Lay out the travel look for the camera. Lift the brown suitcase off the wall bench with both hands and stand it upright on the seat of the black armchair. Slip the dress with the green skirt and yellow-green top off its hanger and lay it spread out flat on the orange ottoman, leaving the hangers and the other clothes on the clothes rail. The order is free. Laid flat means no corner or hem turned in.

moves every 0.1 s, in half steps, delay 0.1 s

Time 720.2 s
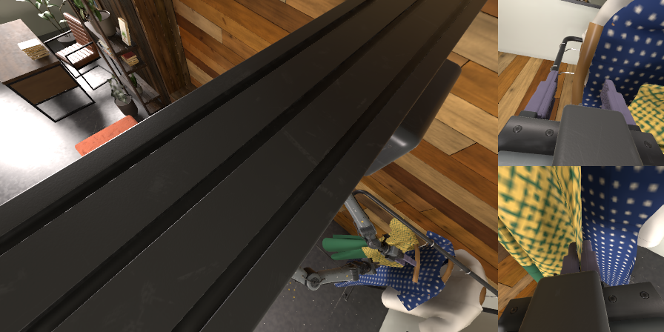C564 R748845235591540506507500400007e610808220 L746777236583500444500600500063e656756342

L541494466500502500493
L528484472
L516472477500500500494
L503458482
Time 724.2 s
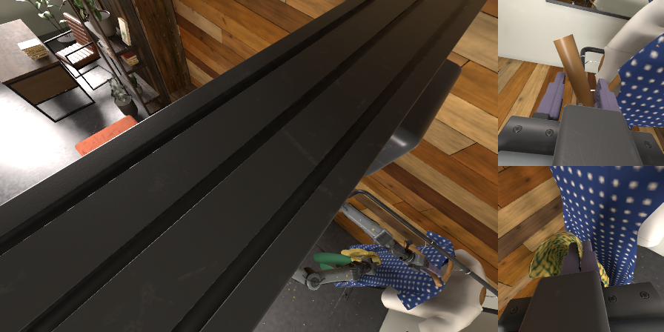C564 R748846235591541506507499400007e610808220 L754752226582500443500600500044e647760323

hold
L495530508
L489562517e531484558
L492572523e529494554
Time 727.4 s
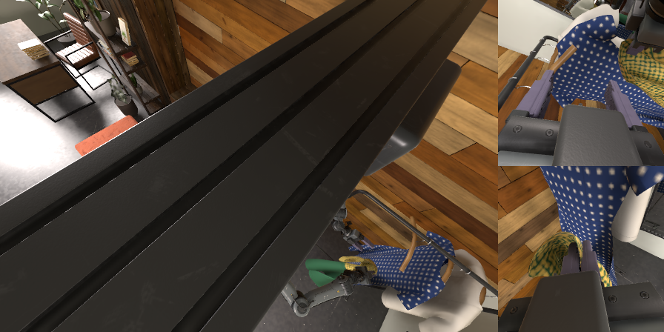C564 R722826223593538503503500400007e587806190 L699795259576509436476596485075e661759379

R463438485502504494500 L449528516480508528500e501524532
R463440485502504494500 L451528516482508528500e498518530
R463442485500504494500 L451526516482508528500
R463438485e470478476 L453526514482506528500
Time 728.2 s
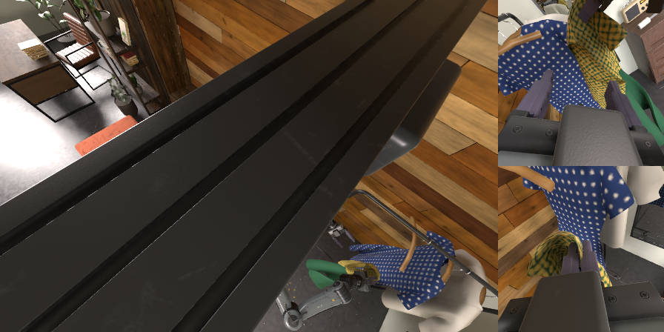C564 R704800217595532499499500400007e574797180 L678807266562518424437570465075e661770393

R453412494500504494500 L475526508486506521500
R451410494500504494500e479460488 L477524508486506521500e495522518
R451410494500504494500e481458490 L477524508486506519500e497522518
R451408494502504494500e485460489 L479524508486506519500
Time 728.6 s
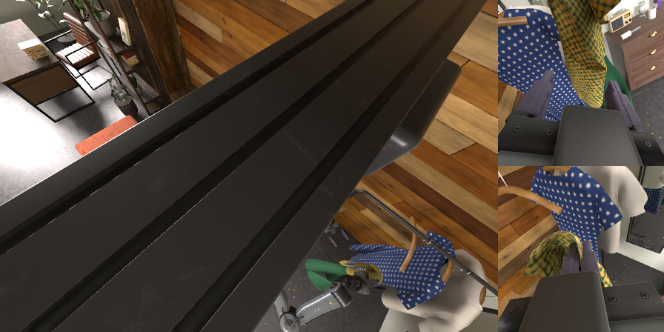C564 R693781216596528496496500400007e569790177 L672813268556520419425554461075e660776398

R452410496502502494500e485458491 L479524508486506521500
R450410496500502494500 L477524508486506521500
R450412496500504494500 L477524508486506519500
R452410496500504494500 L477524508486506519500
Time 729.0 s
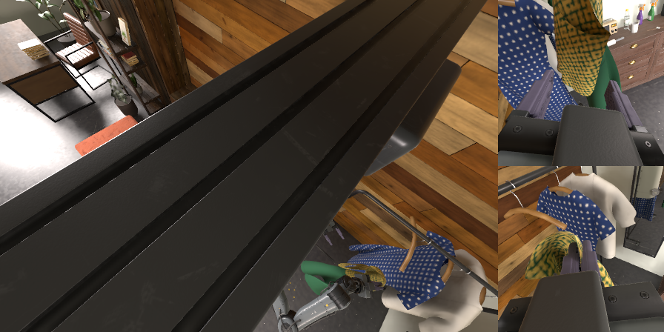C564 R682761215597524494494500400007e566780175 L666818270549519415416537460075e659782401

R451408494500504494500 L477524508486506521500
R451410494500504494500e488450503 L477524508486506521500
R452410496500504494500e474438502 L477524508486504521500
R452410496500504494500e460428503 L477522508486504521500
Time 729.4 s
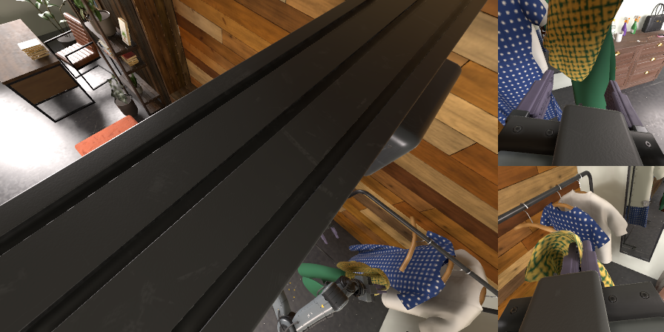C564 R671742214597521492491500400007e564770176 L661823272542517411410518461075e658789405

R449410494502504494500e450428506 L477522508486506519500
R463434495502502494500e460450505 L482516505489504515500
R484470497 L492508503497502506500
hold
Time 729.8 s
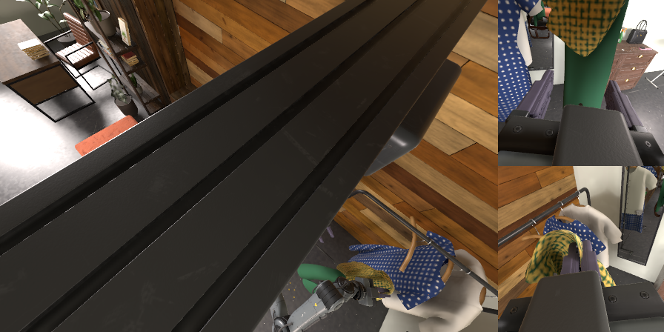C564 R660724213598517489489500401007e555756177 L656828274537514408407501462075e656795407

hold
hold
hold
B498499502
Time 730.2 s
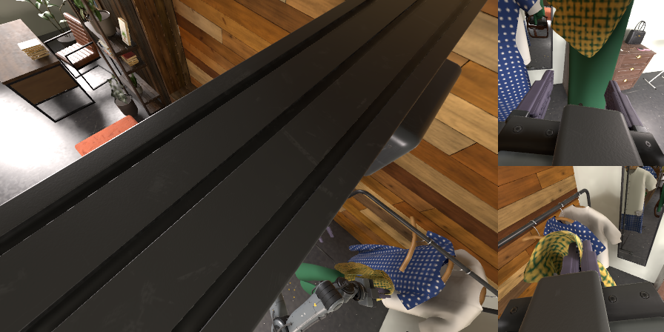C564 R660723213598517489489500401007e554756177 L656828274537514408407501463075e656795407

B494497506
B489494511
B484490516
B479487520
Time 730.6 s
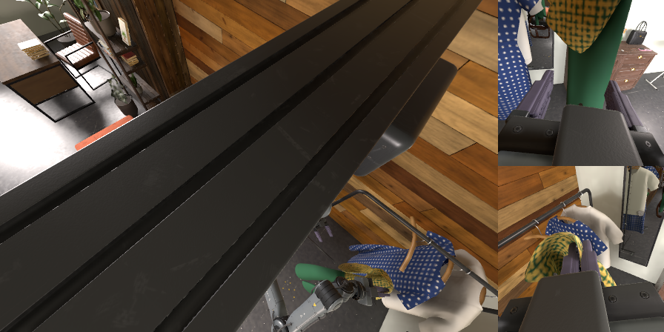C564 R659723215598517491491500400007e554756176 L654828276539514409408501461075e651795409

B475485525
B471482530
B467479534
B463477538
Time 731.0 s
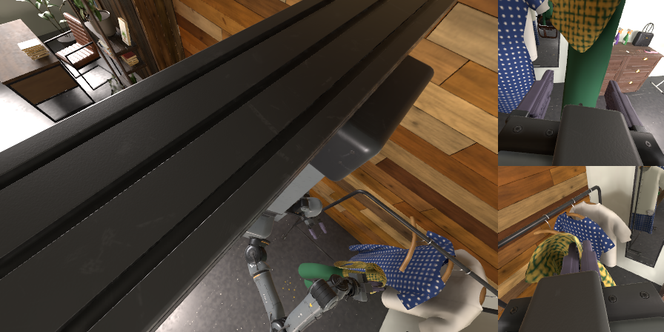C564 R654723221599517499498500400007e552756175 L645828281545514412411501454075e632795414

B459474542
B456472545
L500500498 B453470548
B450468551
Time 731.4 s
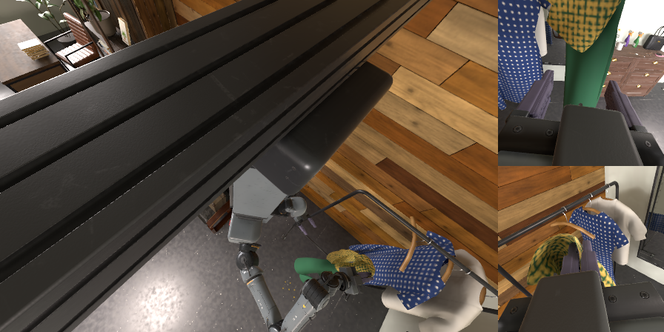C564 R645723230598517511511500401007e550756172 L627828289556514418418501443075e598795419

B448466554
B446464557
B444463559
B442462560
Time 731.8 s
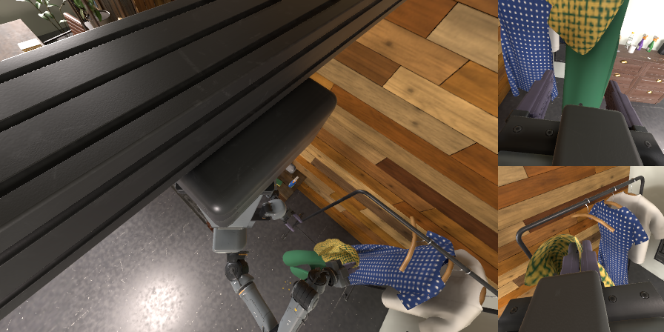C564 R631723241595517527527500404007e547756167 L604828296569514429428501430075e553795419

B441461561
B440460562
B440461562
B440461562
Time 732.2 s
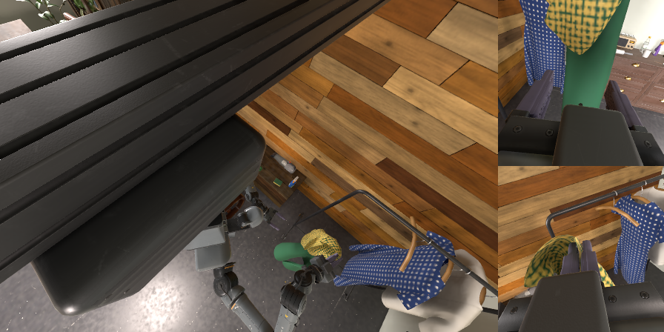C564 R613724250588517545545500411007e545756162 L576828299581514443443501418075e503795410

B440460562
R500496500502500498500 B441460562
B442462561
B443463559
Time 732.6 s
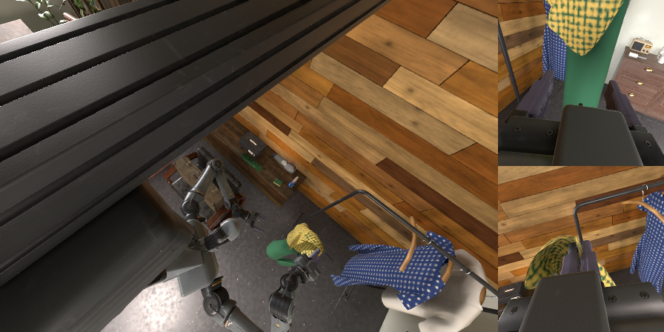C564 R594723255578517561561500421007e543756156 L548828296591514460460501409075e455795391

B445464557
B447465555
B450468551
B452470549
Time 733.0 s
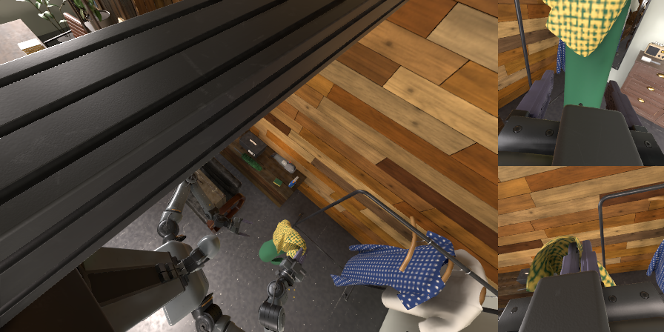C564 R575723257566517573574500433007e543756150 L523828289596514477476501403075e414795366

B455471546
B458473543
B462476539
B466479535
